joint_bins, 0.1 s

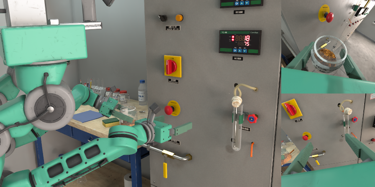R joints 10 -68 42 135 -137 43 119, 406 -192 299, 94 33 -7, 33 -95 0, 104. L joints 7 -59 49 125 64 -76 -21, 405 136 225, 74 -52 -42, -57 -82 0, 79. Torso joints 348. Base. Camera -127 -984 649, 44 86 -25, 88 -47 -4

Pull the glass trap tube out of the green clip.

128 128 128 128 128 128 128 255 128 128 128 128 128 128 128 178 128 129 120 127
